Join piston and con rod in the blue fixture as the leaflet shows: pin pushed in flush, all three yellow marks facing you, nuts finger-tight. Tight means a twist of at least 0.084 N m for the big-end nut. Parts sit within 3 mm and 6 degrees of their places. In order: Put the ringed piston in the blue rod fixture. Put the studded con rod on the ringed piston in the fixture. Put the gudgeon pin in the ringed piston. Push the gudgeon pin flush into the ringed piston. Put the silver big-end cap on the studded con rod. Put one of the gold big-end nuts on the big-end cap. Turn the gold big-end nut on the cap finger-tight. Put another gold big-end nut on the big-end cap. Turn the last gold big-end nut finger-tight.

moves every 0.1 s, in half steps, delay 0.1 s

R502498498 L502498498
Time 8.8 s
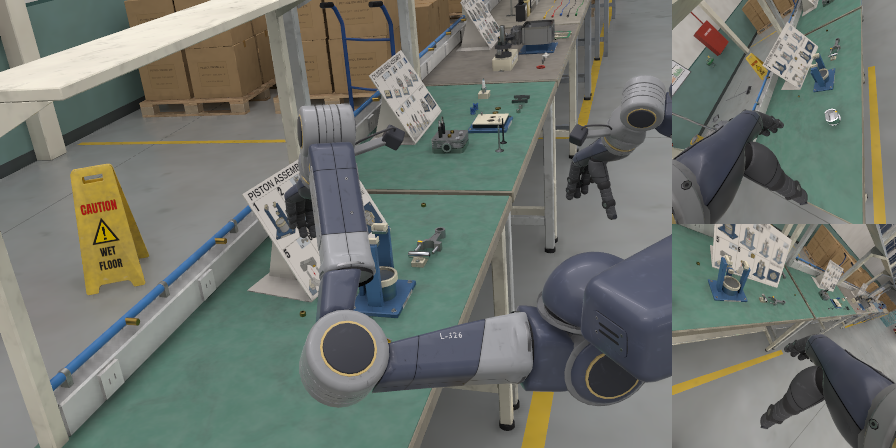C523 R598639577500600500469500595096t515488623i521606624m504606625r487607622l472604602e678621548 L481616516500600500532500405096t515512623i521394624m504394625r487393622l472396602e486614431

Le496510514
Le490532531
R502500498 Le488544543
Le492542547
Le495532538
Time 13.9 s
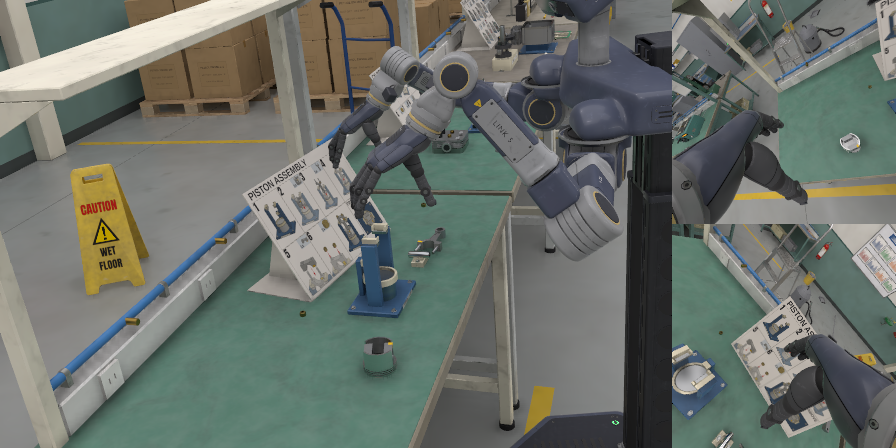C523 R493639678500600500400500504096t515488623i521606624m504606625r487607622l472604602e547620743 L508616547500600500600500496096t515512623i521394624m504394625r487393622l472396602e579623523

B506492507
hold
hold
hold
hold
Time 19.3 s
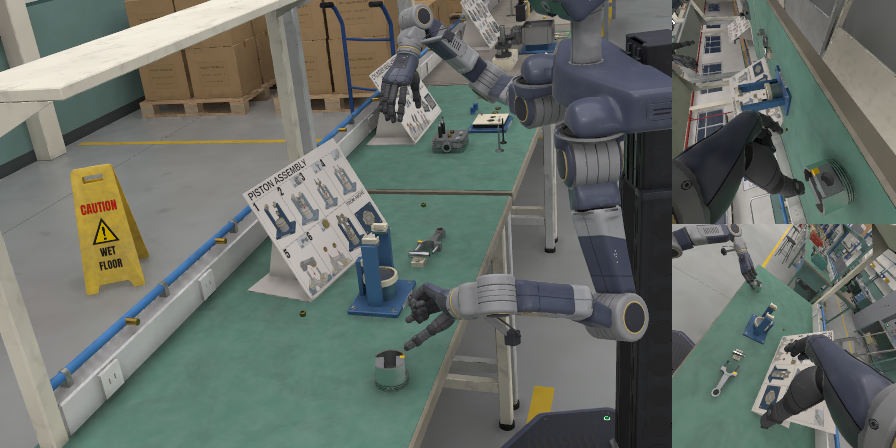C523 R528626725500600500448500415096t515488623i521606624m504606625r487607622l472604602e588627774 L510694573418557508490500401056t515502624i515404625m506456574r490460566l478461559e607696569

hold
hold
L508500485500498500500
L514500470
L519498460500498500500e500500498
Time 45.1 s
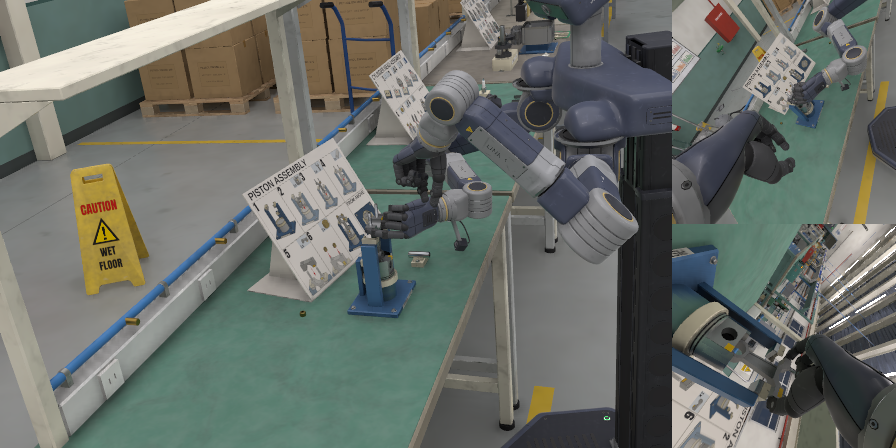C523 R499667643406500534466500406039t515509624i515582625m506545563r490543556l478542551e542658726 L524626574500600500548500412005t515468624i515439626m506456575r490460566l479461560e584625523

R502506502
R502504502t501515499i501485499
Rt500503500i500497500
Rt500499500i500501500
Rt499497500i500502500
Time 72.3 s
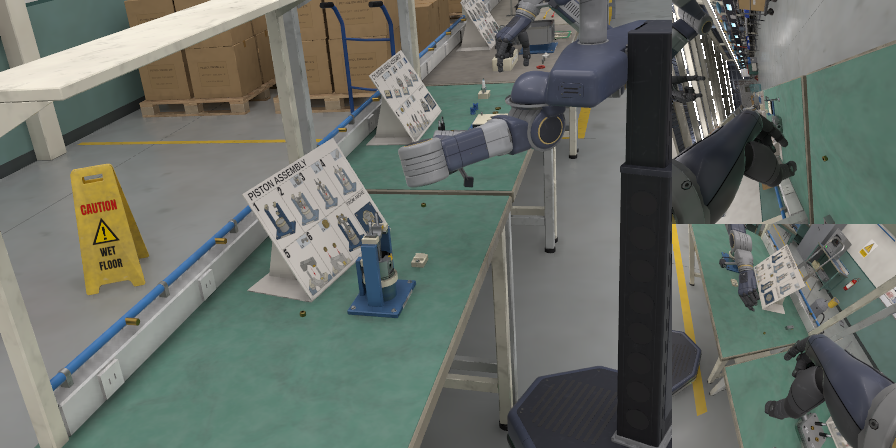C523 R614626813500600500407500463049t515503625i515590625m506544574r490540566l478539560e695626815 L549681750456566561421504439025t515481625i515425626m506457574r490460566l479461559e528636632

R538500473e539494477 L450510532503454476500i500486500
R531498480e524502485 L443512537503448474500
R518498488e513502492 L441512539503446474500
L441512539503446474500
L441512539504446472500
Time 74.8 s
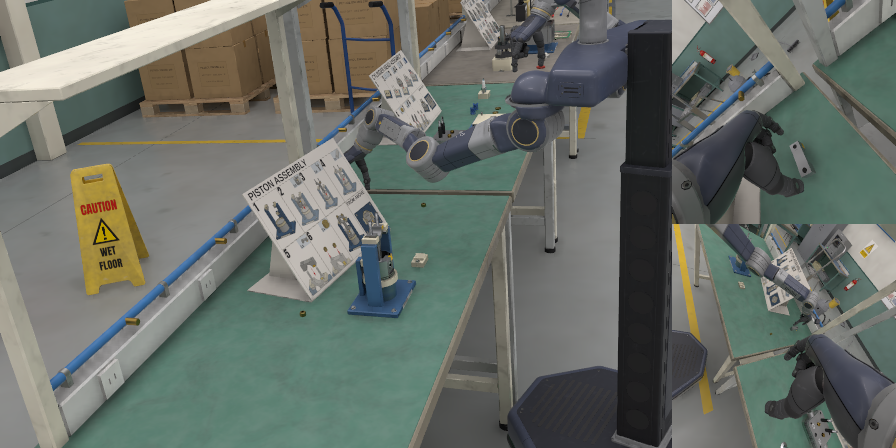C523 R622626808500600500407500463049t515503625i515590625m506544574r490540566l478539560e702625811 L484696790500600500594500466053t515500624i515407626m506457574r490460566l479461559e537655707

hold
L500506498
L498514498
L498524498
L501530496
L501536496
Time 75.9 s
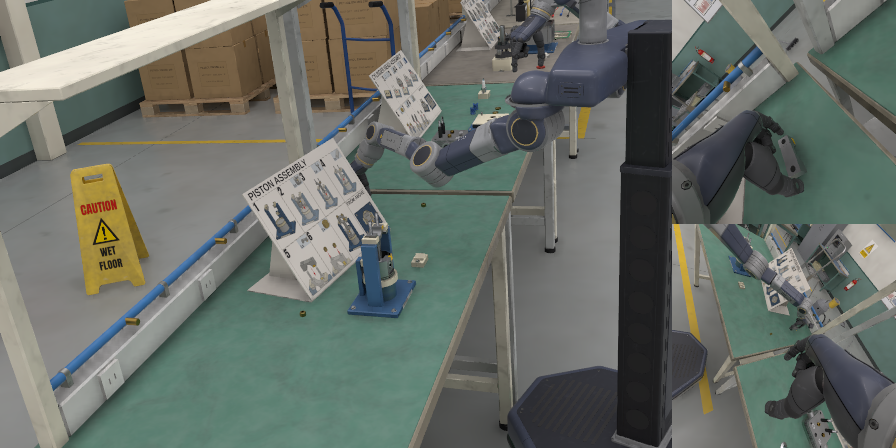C523 R622626808500600500407500463049t515503625i515590625m506544574r490540566l478539560e702625811 L484709790500600500594500466053t515500624i515407626m506457574r490460566l479461559e540659707

hold
hold
Lt500496500i500503500
Lt500488500i500511500
hold
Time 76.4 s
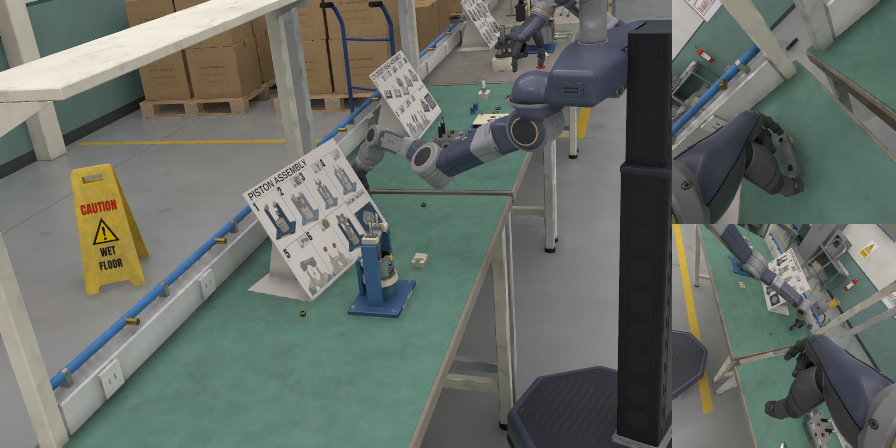C523 R622626808500600500407500463049t515503625i515590625m506544574r490540566l478539560e702625811 L484710790500600500594500466042t515493625i515414626m506457574r490460566l479461559e540659707

Lt500489500i500510500
Lt500499500i500501500
Lt501493500i501508500m500500498r500499498l500500499
Lt501486499i501515499m500500497r500500497l500500497
Lt501484499i501517499m500500497r500500497
Lt501482498i501517498m500500497r500500497l501500497
Li501517498m500500497r500500497
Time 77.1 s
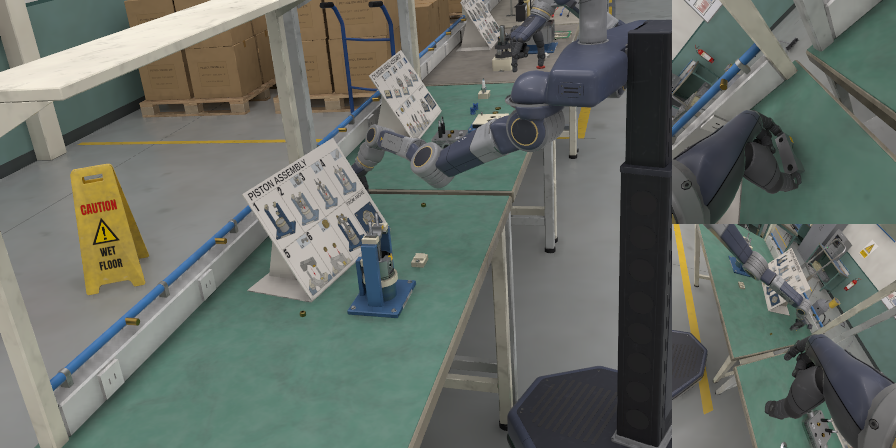C523 R622626808500600500407500463049t515503625i515590625m506544574r490540566l478539560e702625811 L484710790500600500594500466038t515490625i515417626m506457571r490460562l479461556e540659707

Lt501482498m500500497r500500497l501499498
Lm500500497r500500497l500500498
hold
Li502518498m500500497r500499497l500500498
hold
hold
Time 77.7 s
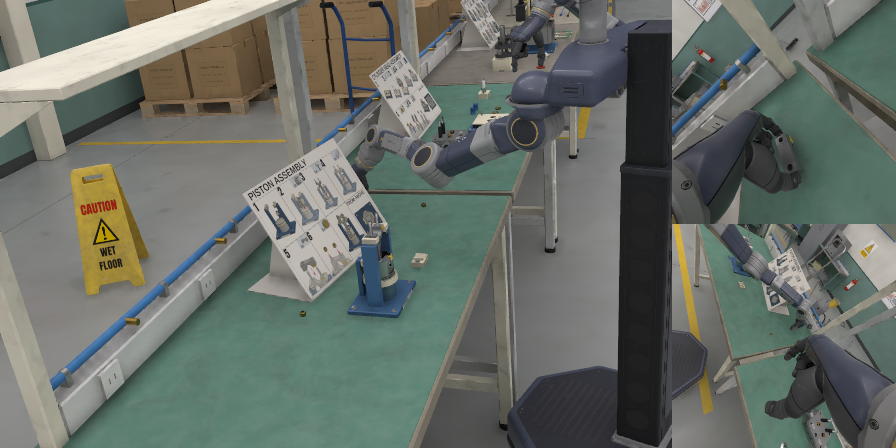C523 R622626808500600500407500463049t515503625i515590625m506544574r490540566l478539560e702625811 L484710790500600500594500466038t515490624i515417626m506457565r490459557l479460553e540659707

Lm500499498r499499499l500499499
hold
hold
L502490496m500499499r500498499l500499499
L502480496
L501462496500504500500
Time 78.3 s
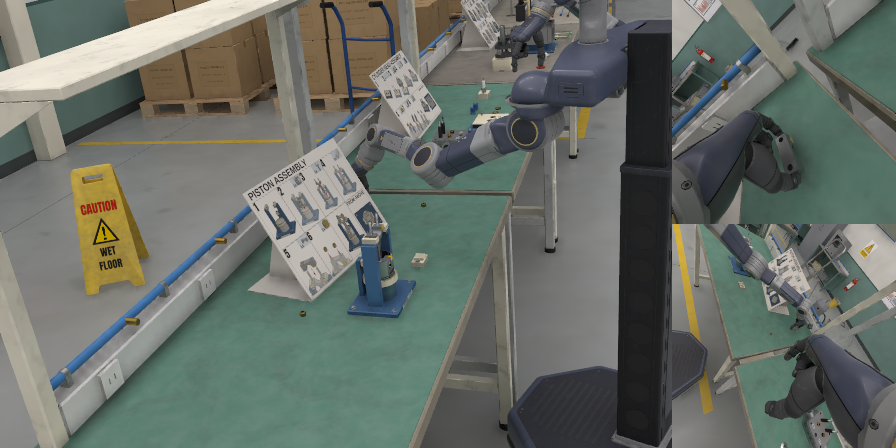C523 R622626808500600500407500463049t515503625i515590625m506544574r490540566l478539560e702625811 L484707790500600500594500466039t515490624i515417626m506455563r490457556l478458551e539659707

L501444496500506500500
L501420494500512500500
L501400492500518500500e475466487
L501384492500524500500e472454486
L501378490500526500500
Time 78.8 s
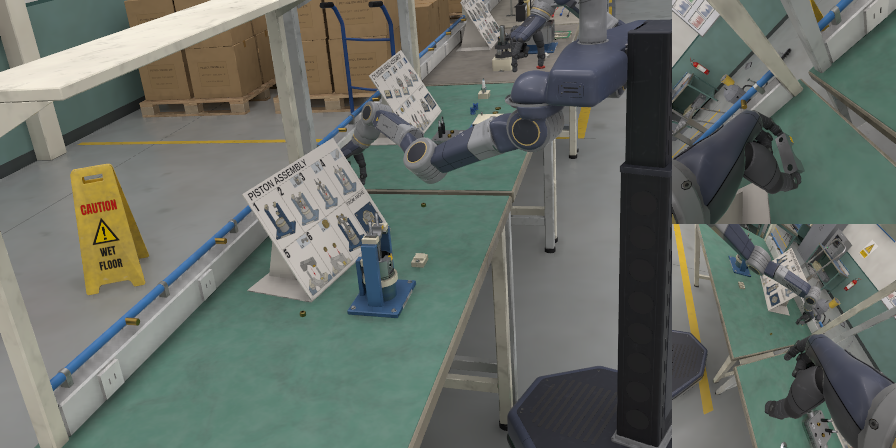C523 R622626808500600500407500463049t515503625i515590625m506544574r490540566l478539560e702625811 L484685789499600500589501454039t515490624i515417626m506455563r490457556l478458551e534652704

L501374490500528498500
L501374492500528498500
L502376488500528500500
L502384482500526500500
L503404462500526500500
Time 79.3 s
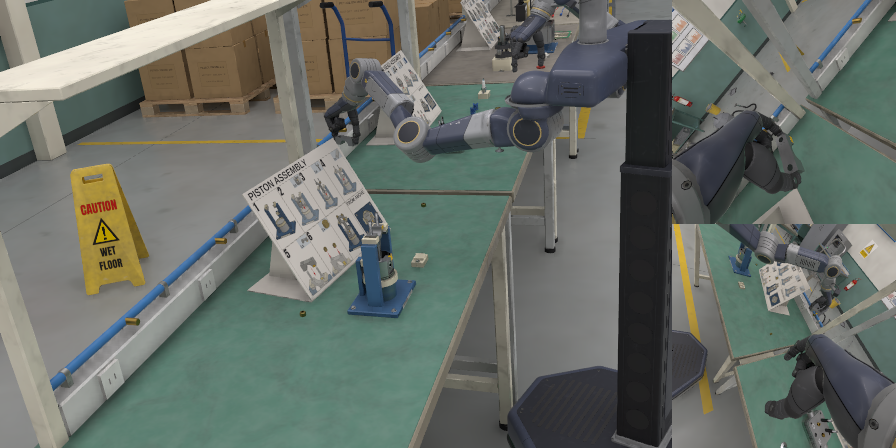C523 R622626808500600500407500463049t515503625i515590625m506544574r490540566l478539560e702625811 L484652787500600500574500432039t515490624i515417626m506455563r490457556l478458551e530636703

L506428440500528500500
L509460412500528498500e470508434
L510484392500528498500
L512500378500528498500
L514506373500528498500
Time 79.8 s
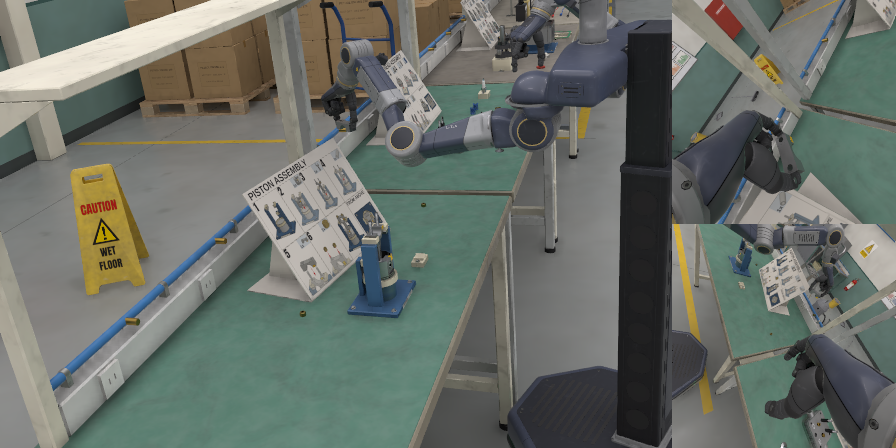C523 R622626808500600500407500463049t515503625i515590625m506544574r490540566l478539560e701625811 L487642760500600500551501414039t515490624i515417626m506455563r490457556l478458551e523640686

L514508373500526498500
L514508373500526498500
L514510373498528498500
L512510373498528500500e507522410
L512508373500528500500e511502384
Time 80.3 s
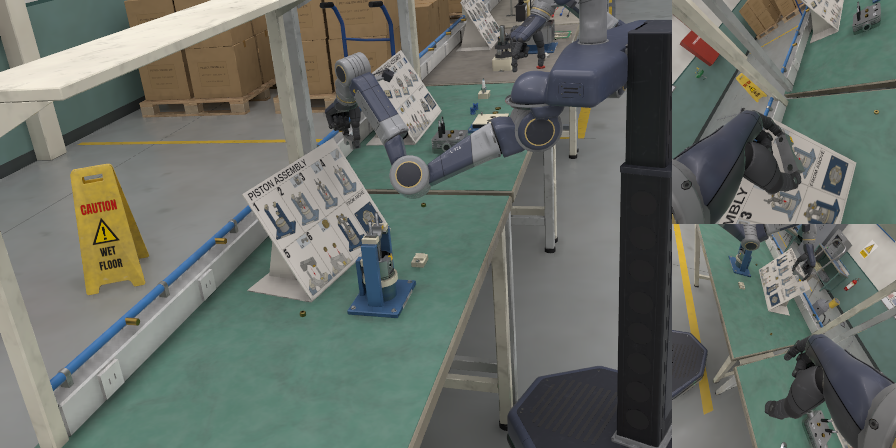C523 R622626808500600500407500463049t515503625i515590625m506544574r490540566l478539560e702625811 L490644729499600501530501405039t515490624i515417626m506455563r490457556l478458551e523651662

L514508373500528498500e519486371
L515508371498528498500e529474371
L514508373498528498500e538464376
L514508375501526496500e549462383
L514508375501526496500e556458394
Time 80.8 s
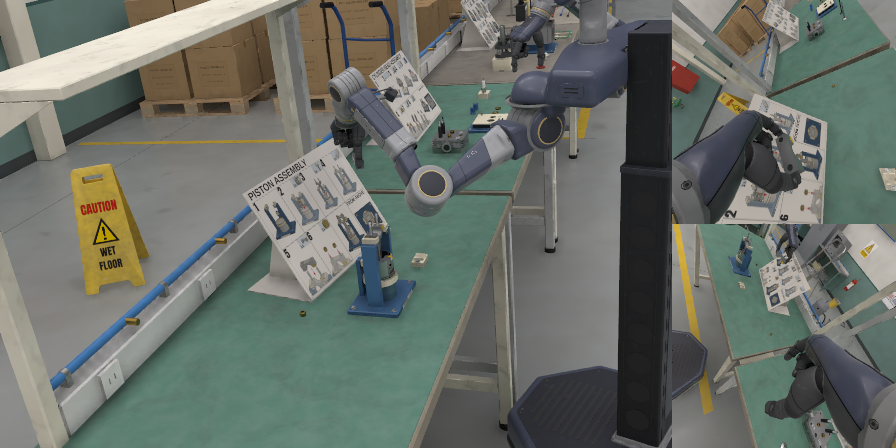C523 R622626807500600500407500463049t515503625i515590625m506544574r490540566l478539560e701625811 L493647692499600501502501400039t515490624i515417626m506455563r490457556l478458551e532645628

L512506373500528498500e561450405
L512506373500528498500e563444417
L514506375500526498500e559438433
L516508377498526500500e551446450
L513510387498526500500e543458465
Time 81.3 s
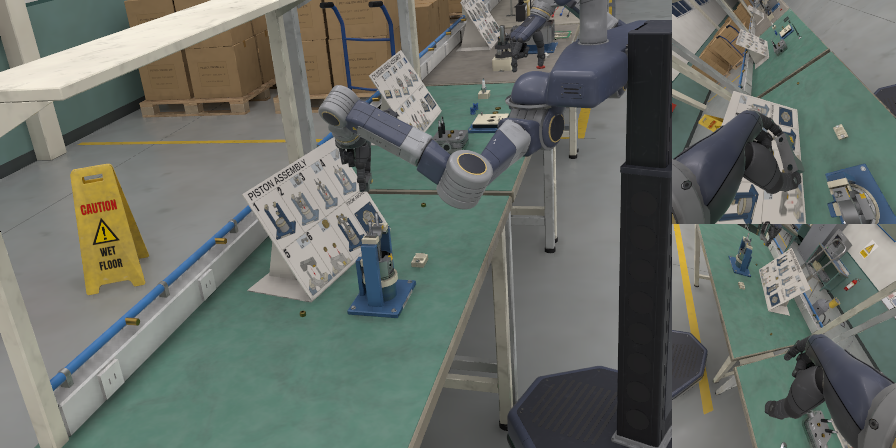C523 R622626807500600500407500463049t515503625i515590625m506544574r490540566l478539560e701625811 L496649658500600500476500403039t515490624i515417626m506455563r490457556l478458551e548631607

Re500498500 L511514401500522500500e533464476
L507520426500516500500e522476485
L506524452500510500500e517492490
L505520476498506500500e509494495
L503514492e502492498
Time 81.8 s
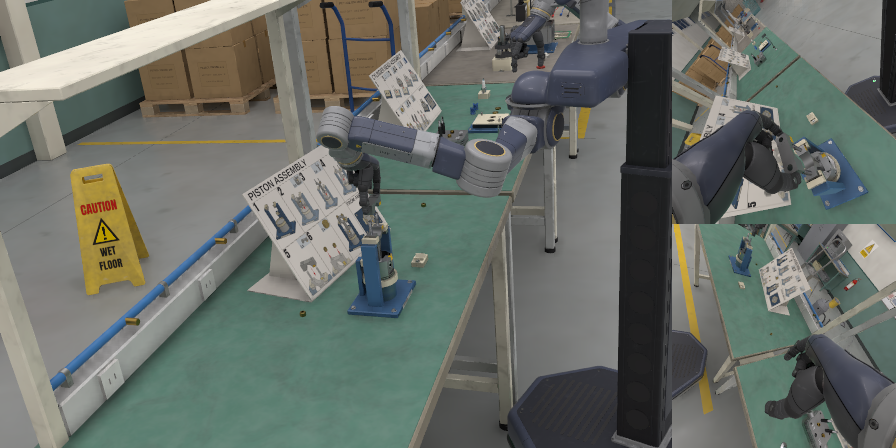C523 R621626807500600500407500463049t515503625i515590625m506544574r490540566l478539560e701625811 L498654643500600500466501406039t515490624i515417626m506455563r490457556l478458551e555626602

L502508500e504496499
Le504500499
hold
hold
hold
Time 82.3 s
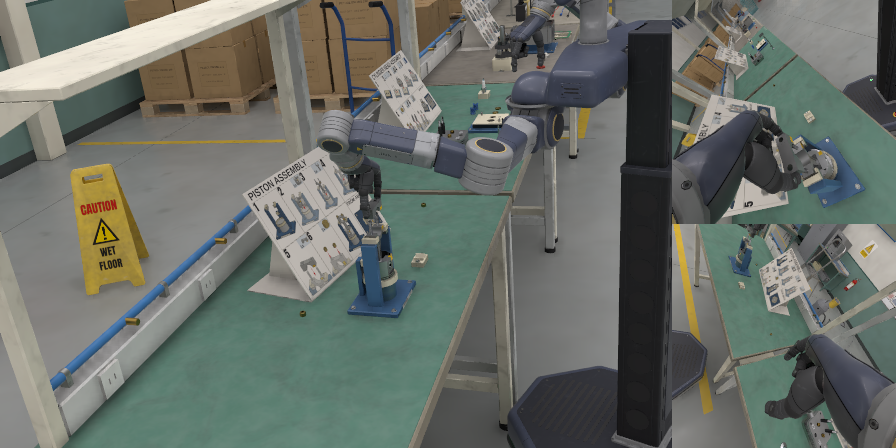C523 R621626807500600500407500463049t515503625i515590625m506544574r490540566l478539560e701625811 L498655643500600500466500406039t515490624i515417626m506455563r490457556l478458551e555625602

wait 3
R504500501 L502498500
R506500503 L504498502
hold
L502498500
hold
hold
L502500500
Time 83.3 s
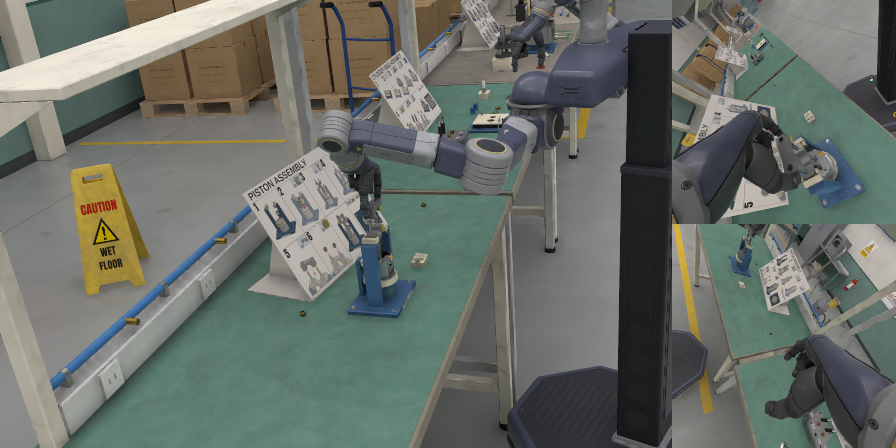C523 R622626808500600500407500463049t515503625i515590625m506544574r490540566l478539560e701626811 L498655644500600500466500406039t515490624i515417626m506455563r490457556l478458551e555625602

L502502500
L502504500502498502500
L500508500
L500510498
L502510498
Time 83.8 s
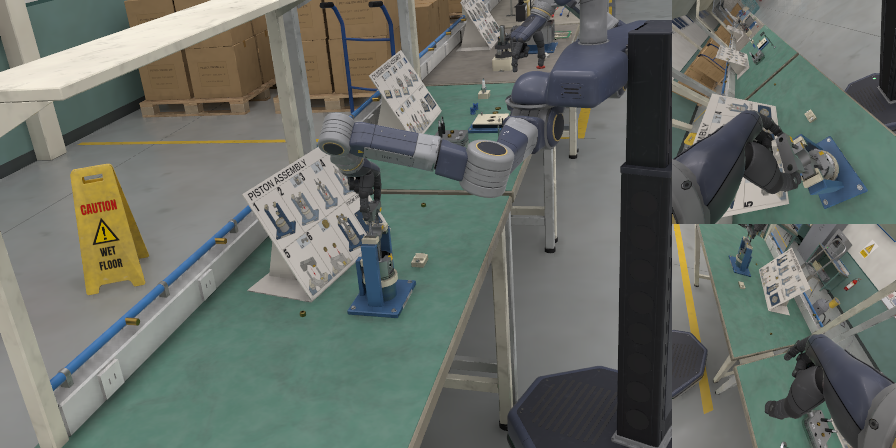C523 R622626808500600500407500463049t515503625i515590625m506544574r490540566l478539560e701626811 L497657644499600501466501406039t515490624i515417626m506455563r490457556l478458551e555626602

L502510500
L502510500
L502510500
L502510498
L502510498
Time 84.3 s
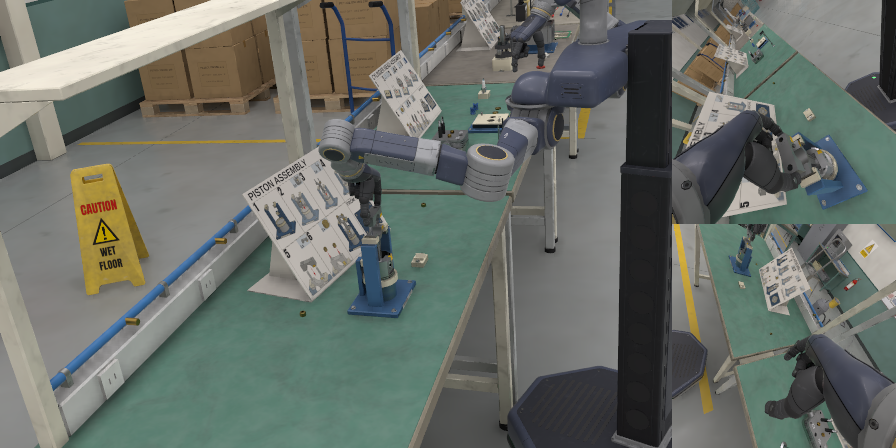C523 R622626808500600500407500463049t515503625i515590625m506544574r490540566l478539560e701626811 L497661644499600501466500406039t515490624i515417626m506455563r490457556l478458551e556628602

L502510500
L502510500
L502510500
L502508498e502496498
L502508498
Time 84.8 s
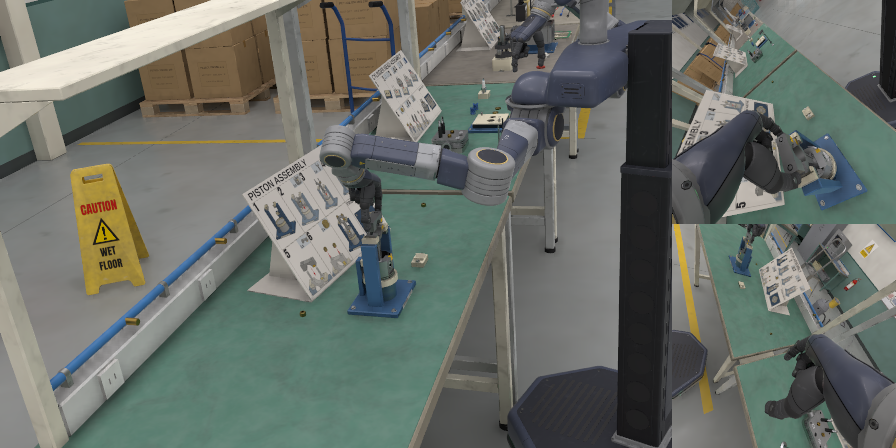C523 R622626808500600500407500463049t515503625i515590625m506544574r490540566l478539560e701626811 L497663644500600501466501406039t515490624i515417626m506455563r490457556l478458551e556630602

L502508500
L504508501
Lt501491500i501509500
L502500498t500501500i500501500
Lt500501500i500499500
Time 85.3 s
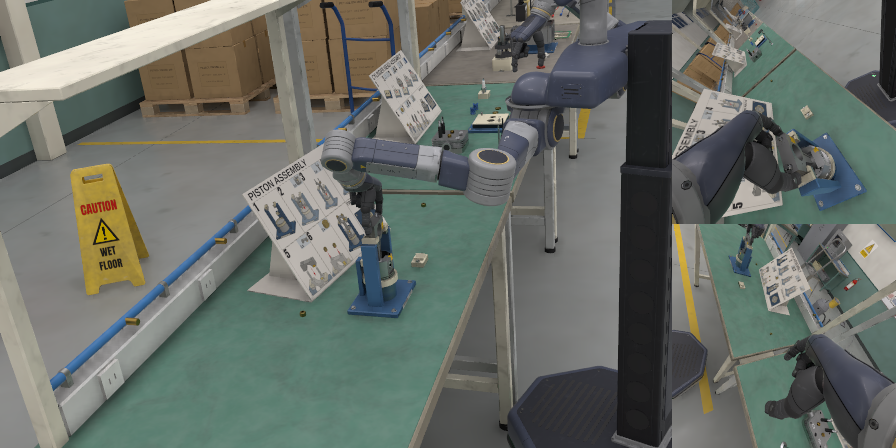C523 R622626808500600500407500463049t515503625i515590625m506544574r490540566l478539560e701626811 L497665644499600501466501406041t515492625i516416626m506455563r490457556l478458551e557630601

Lt500502500i500497500
L502498500t500503500i500496500
Lt500506500i500494500m500501503r500501502l500501501
Lt500505500m500501506r500503504l501503503
Lr500501505l500501504
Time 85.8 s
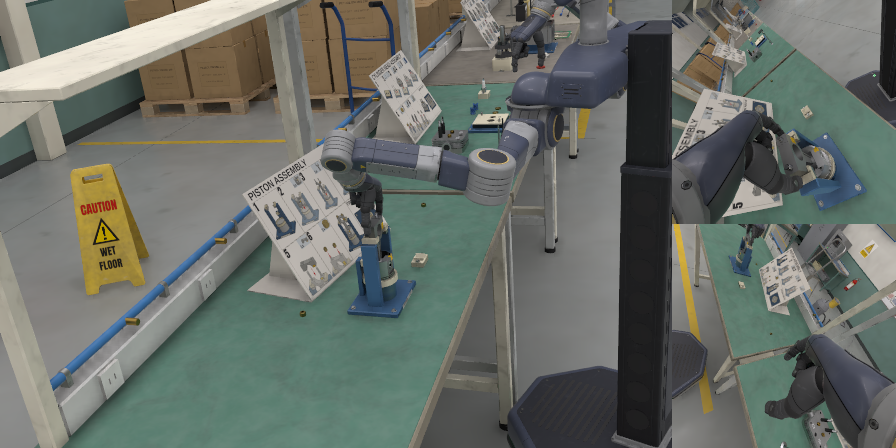C523 R622626808500600500407500463049t515503625i515590625m506544574r490540566l478539560e701626811 L497665644499600501466501406049t515497625i515409626m506456566r490458558l478460552e556630601

Lm500500506r500501503l500501503
Lm500500505r500500502l500499504
Lm500501505r500500502
Lr500500502
Lr500500502l500500501
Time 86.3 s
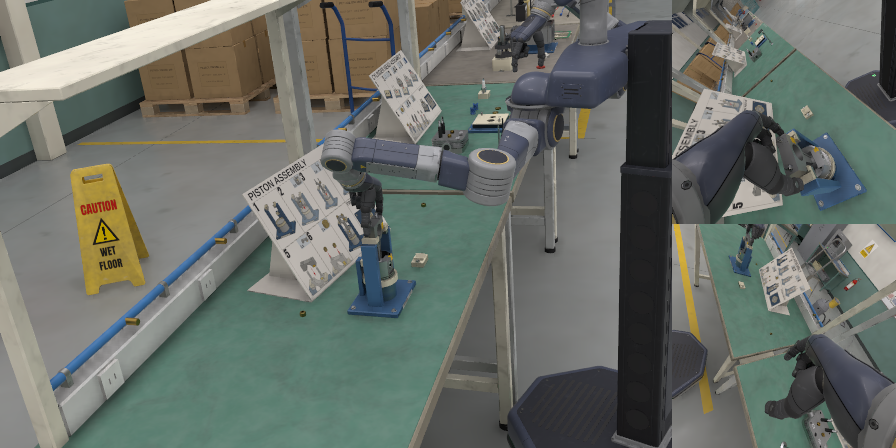C523 R622626808500600500407500463049t515503625i515590625m506544574r490540566l478539560e701626811 L497665644499600501466500406050t515498625i515409626m506457574r490459562l478460557e556630601

L502494500r500500502
L502486500r500500502l501500501
L500476498r500500502
L498466498500496500500l501501501
L492470499500488500500r500501501
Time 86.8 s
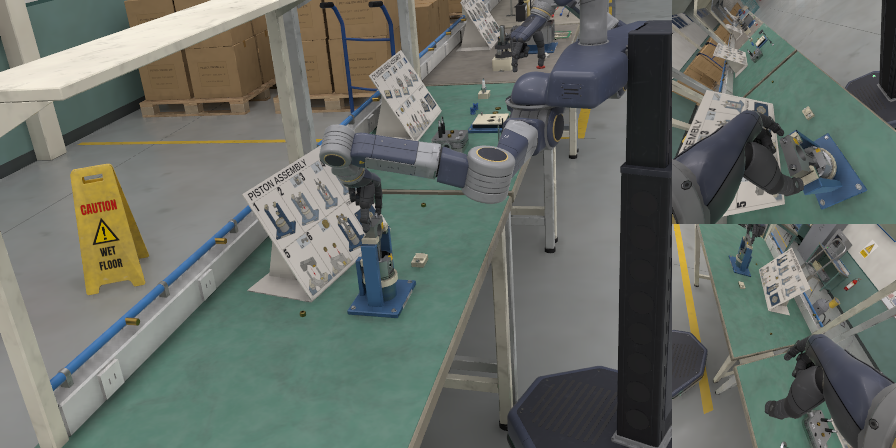C523 R622626808500600500407500463049t515503625i515590625m506544574r490540566l478539560e701626811 L497660644499600501469500405050t515498625i515409626m506457574r490459565l479460559e556628602

L480486495500478500500
L465510491500464500500e502500498
L451534490500450500500e506512497
L443550487500440500500t500493500i500507500e509522495
L441556486500436500500t500489500i500511500e509524495
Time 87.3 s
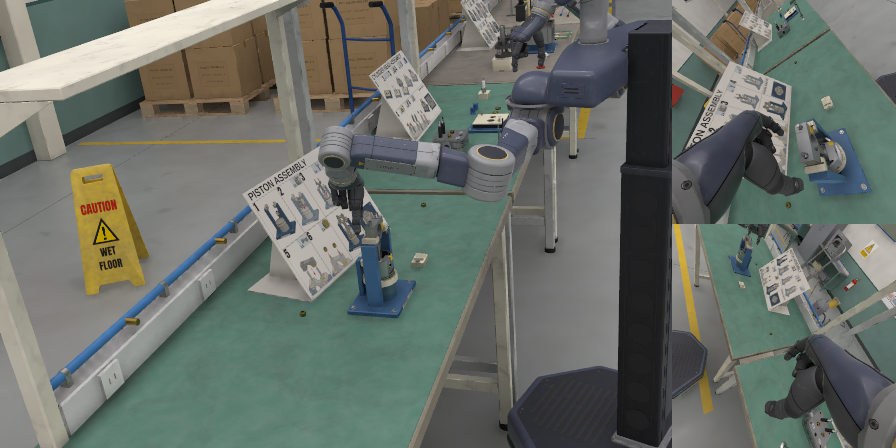C523 R622626808500600500407500463049t515503625i515590625m506544574r490540566l478539560e701626811 L486665642500600500505500400048t515497625i515410626m506457574r490460566l479461559e556630601

L439556486500436502500t500489500i500510500e506526497
L439556488500436502500t500490500i500511500e506528499
L439558488500436502500t500490500i500512500e502522500
L439558488500436502500t500491500i500512500e500518502
L439558488500436502500t500491500i500506500e493514505
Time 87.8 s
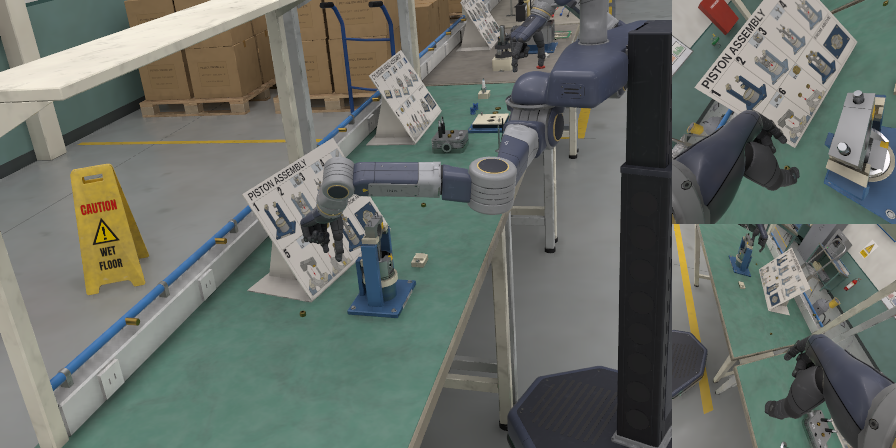C523 R622626808500600500407500463049t515503625i515590625m506544574r490540566l478539560e701626811 L467683638501600500565500424020t515479625i516431626m506457574r490460566l479461559e557636601

L439560488500436502500t500500499i500504499e487510508
L441556488500438502500t501494499i501510498m500500499r500500499l500500499
L447550489500444502500t500499500i500501500m500499500r500500501l500500501
L457540492500454502500t500494499i500505499m500499499r500500499l500500499
L469528494500466502500t500499501i499497501m500500501r500500501l500500501
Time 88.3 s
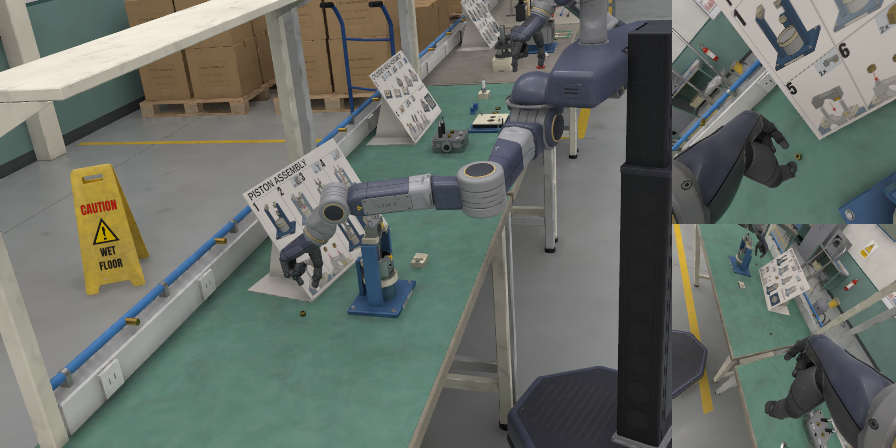C523 R622626808500600500407500463049t515503625i515590625m506544574r490540566l478539560e701626811 L453696636500600501594500465011t515473624i516437625m506456573r490460565l479461559e552638605

L482516498498480502500t500497499i500503499r500499500
L494506499t499500501i499497501r500500501
hold
Lt500501500
Li500499500
hold
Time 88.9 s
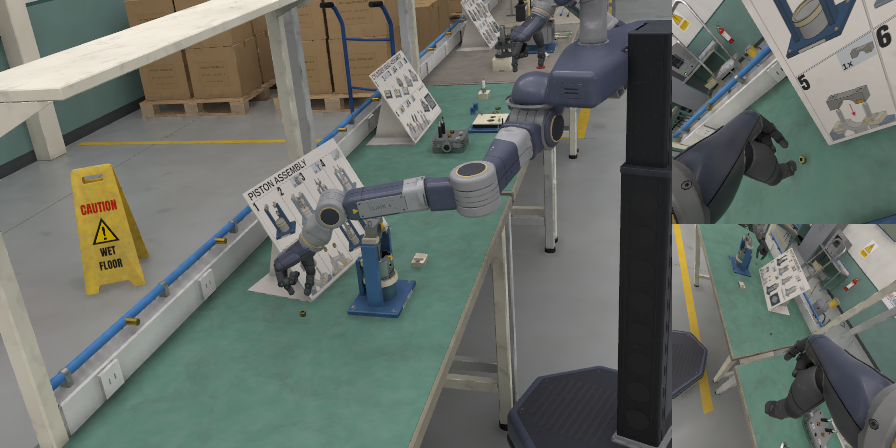C523 R622626808500600500407500463049t515503625i515590625m506544574r490540566l478539560e701626811 L451698635500600500595500470012t515473624i515434626m506457574r490460566l479461560e550638606

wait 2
L502506498
L502514498
L502524498e496504503
L502530500500498500500e499512504
L504536501e495516505
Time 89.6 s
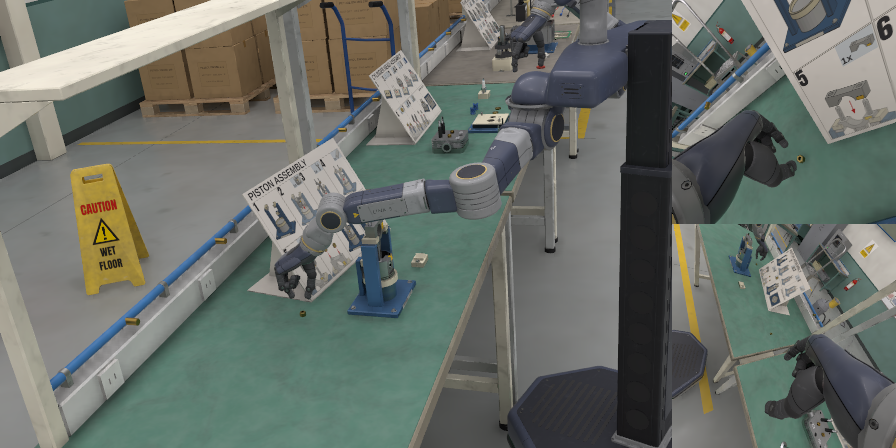C523 R622626808500600500407500463049t515503625i515590625m506544574r490540566l478539560e701626811 L451702635500600500595500470012t515473624i515434626m506457574r490460566l479461560e550640607

L504536501
L502530498
L502524500
L502516500
L502510500
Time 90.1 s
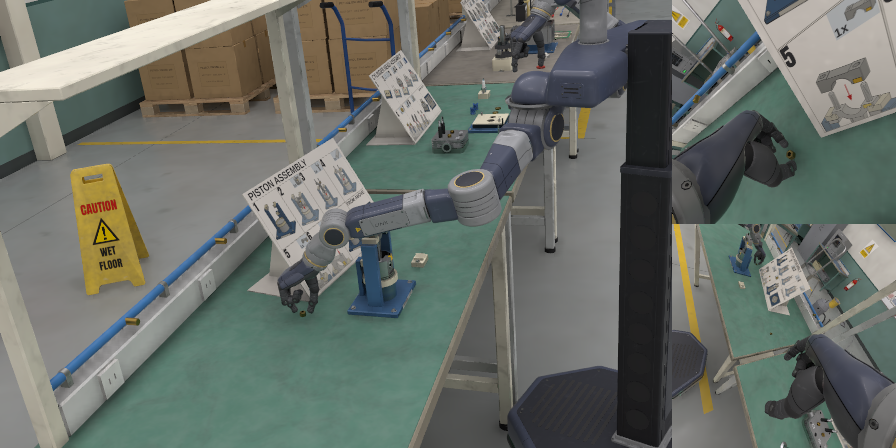C523 R622626808500600500407500463049t515503625i515590625m506544574r490540566l478539560e701626811 L451711635500600500596500471012t515473624i515434626m506457574r490460566l479461560e550644608

hold
hold
Lt500497500i500504500
Lt500496500i500505500
Li500506500
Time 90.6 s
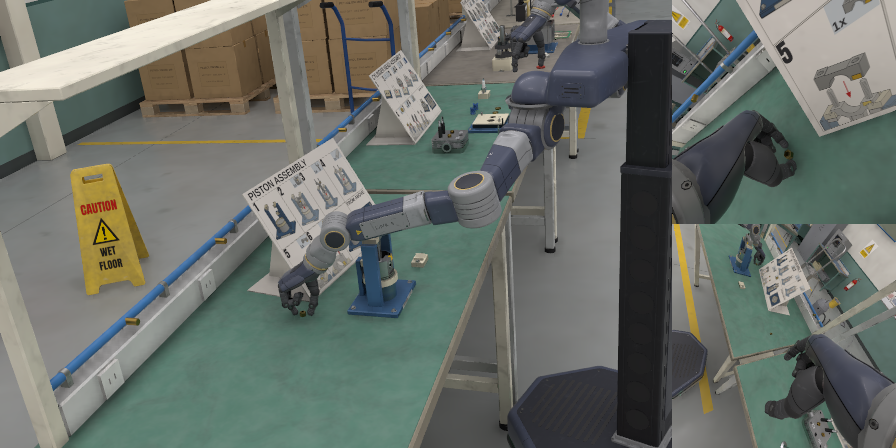C523 R622626808500600500407500463049t515503625i515590625m506544574r490540566l478539560e701626811 L451711635500600500596500471008t515470624i515437626m506457574r490460566l479461560e550644608

Lt500497501i501506500
Lt500497501i501506500
Lt500496500i501507499
Lt500494500i501507500
L502502498t500496499i501504499
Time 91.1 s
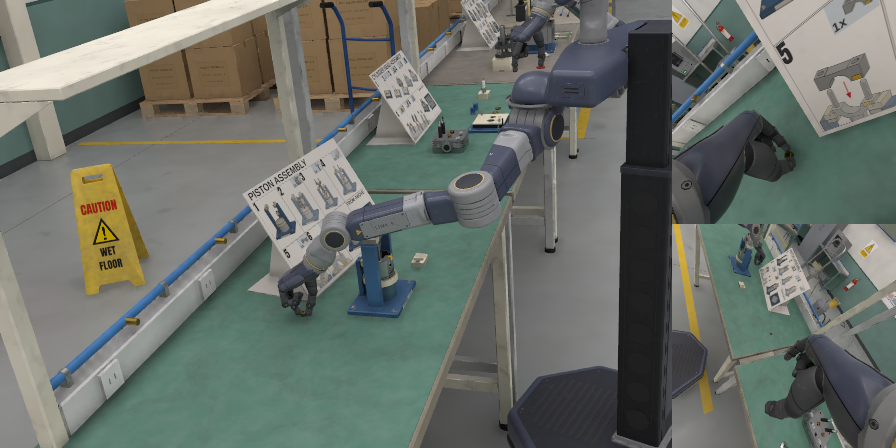C523 R622626808500600500407500463049t515503625i515590625m506544574r490540566l478539560e701626811 L451711635500600500596500471002t515467625i516443627m506457574r490460566l479461560e550644608

Lt500492497i501508497m500500498r500500498l500500498
Lt501490496i502510495m500500497r500500497l501500497
Li501508496m500500497r500500497
Lm500500497r500500497l501499497
Lm500500497r500500497
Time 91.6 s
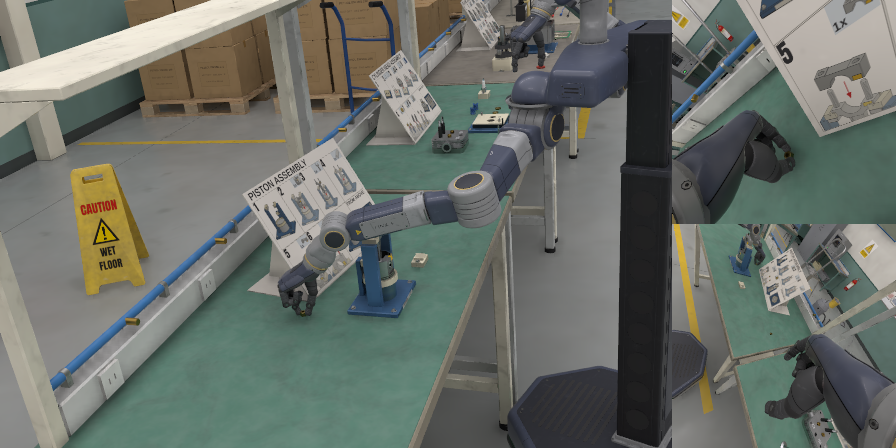C523 R622626808500600500407500463049t515503625i515590625m506544574r490540566l478539560e701626811 L451711635500600500596500471001t515467624i516443626m507457570r490460562l479460556e550644608

hold
Lt501491498m500500497r500500497l500500498
L502500498
L502494498m500500497r500499497l500500498
L504486499
L508468501500502500500m500500497r500499498l500499498
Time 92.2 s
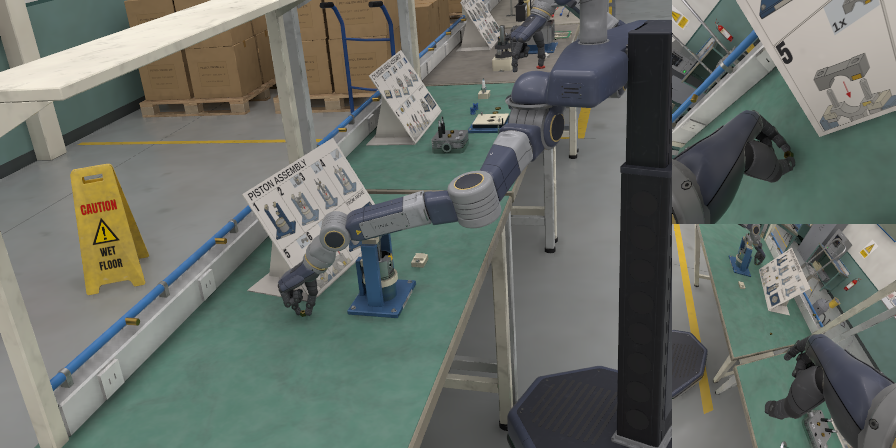C523 R622626808500600500407500463049t515503625i515590625m506544574r490540566l478539560e701626811 L451710635500600500596500471002t515467624i516443626m507456566r490460558l479460553e550643608

L516452504500504500500
L529434508502508500500e523462477
L543420512502512500500m500499498r499499499l500499499
L557410515500514500500
L566402519500516500500
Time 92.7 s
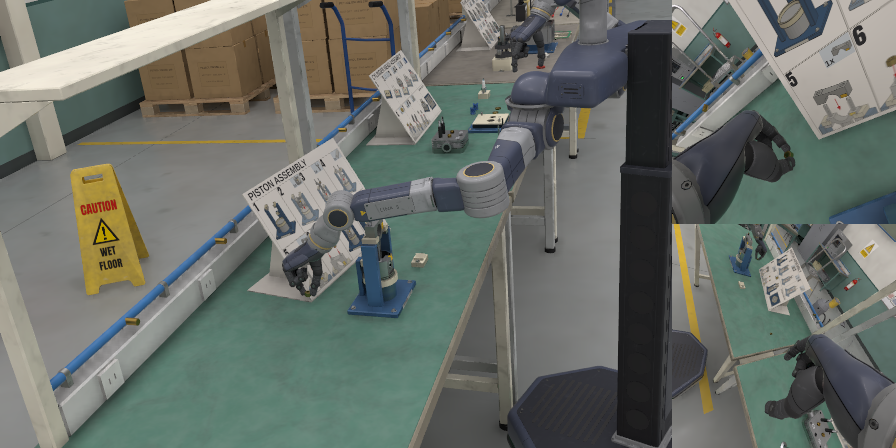C523 R622626808500600500407500463049t515503625i515590625m506544574r490540566l478539560e701626811 L458694637500600500593501464002t515467624i516443626m507456563r490459556l478458551e557634601

L570400521500518498500r500498499e546450474
Re500502500 L570400521500520498500e543450479
L570400521500520498500e542458483
L568404521502518500500e544462486
L566418523502518498500e530506490
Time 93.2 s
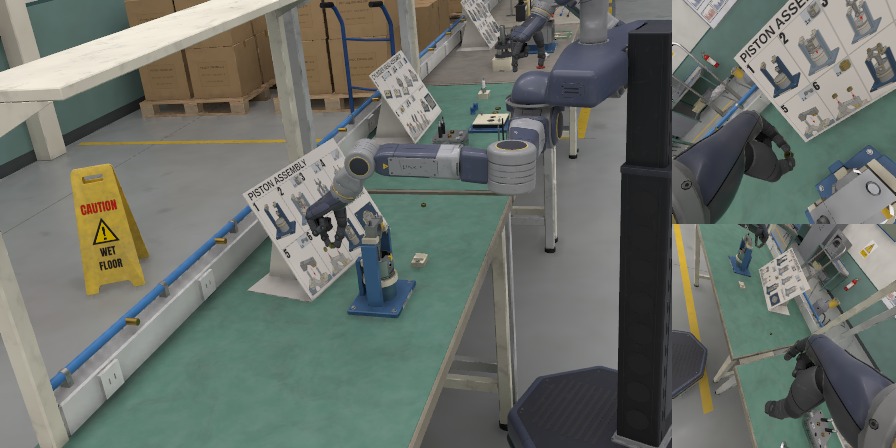C523 R622626808500600500407500463049t515503625i515590625m506544574r490540566l478539560e701626811 L477668643499600500586500449002t515467624i516443626m507455563r490457556l478458551e570622595

Re498500502 L564434520500516498500e509564495
L562450518500514498500e498588502
L564466516502512498500e497584508
L564484516500512498500e496578512
L551502513500510500500e500566512
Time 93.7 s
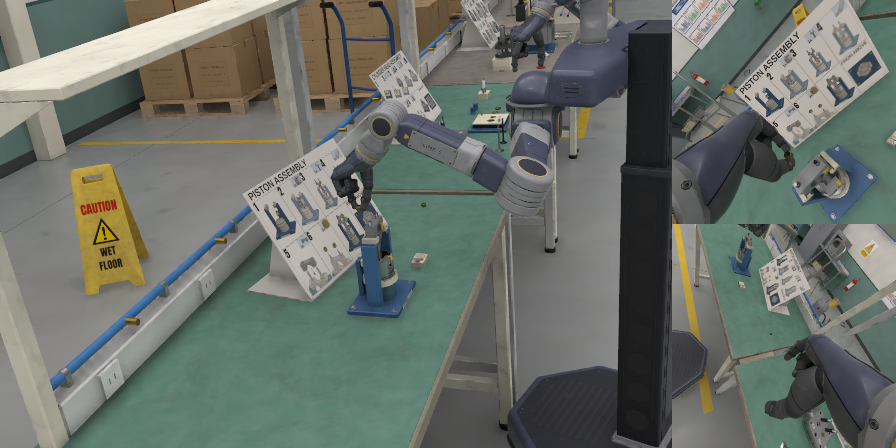C523 R622626808500600500407500463049t515503625i515590625m506544574r490540566l478539560e701626811 L496654648500600500578501437002t515467624i516443626m507455563r490457556l478458551e572641596

L533514508e500552512
L516516504e496538512
L504512501e495524509
Le495510505
hold
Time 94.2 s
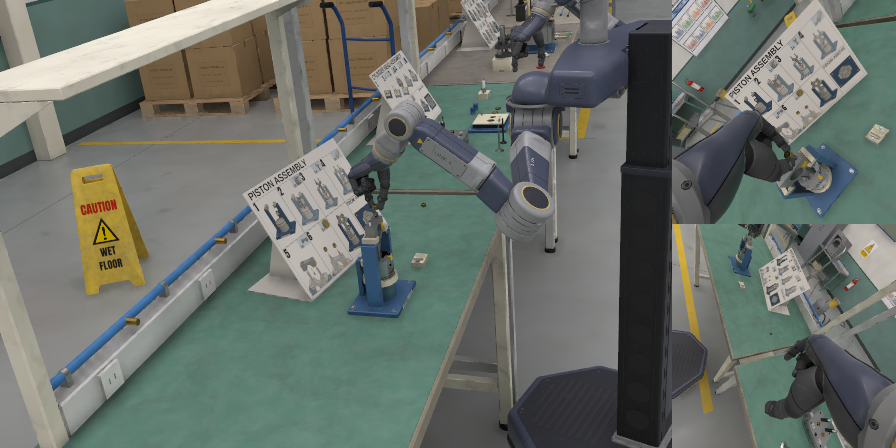C523 R622626808500600500407500463049t515503625i515590625m506544574r490540566l478539560e701626811 L499657650500600501577501436002t515467624i516443626m507455563r490457556l478458551e572650598

hold
hold
hold
L502502500e498508504
L502504500e495518507
L502506498e495522509
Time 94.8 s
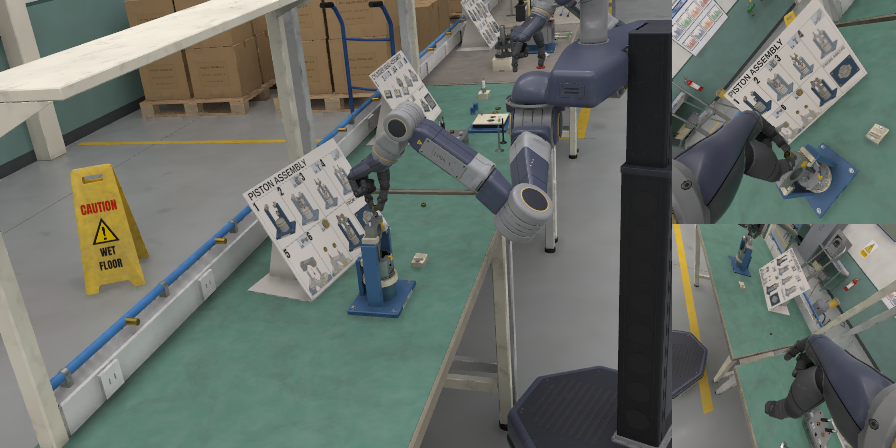C523 R622626808500600500407500463049t515503625i515590625m506544574r490540566l478539560e701626811 L500657650500600501577501436002t515467624i516443626m507455563r490457556l478458551e571652599

L502510498e493522511
L502510500e493520511
L500508498e493518511
L502504498e493516511
L502504498e495516509
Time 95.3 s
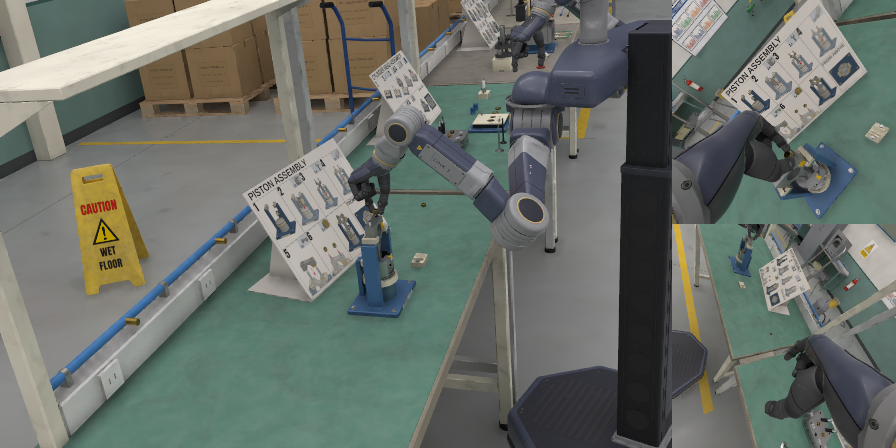C523 R622626808500600500407500463049t515503625i515590625m506544574r490540566l478539560e701626811 L499660650500600501577501436002t515467624i516443626m507455563r490457556l478458551e569658602

Le495508505
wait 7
Lt502490497
hold
hold
Lt500496499i501504499m500500501r500500501l500500501
Lt499505500i500496500m500500502r500501502
Lt500505500m500500503r500501502l500501502
